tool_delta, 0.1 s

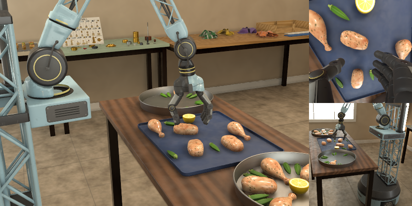R 129 515 1367, 9 100 1, 100 -9 4, 82, tips 0 -58 176, 30 47 178, 0 47 178, -30 48 178. Base. Camera 604, -1 31 95, 100 3 0

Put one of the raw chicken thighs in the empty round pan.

R444499504502499503488t500510500i500497500m500497500r500496500 B500500500
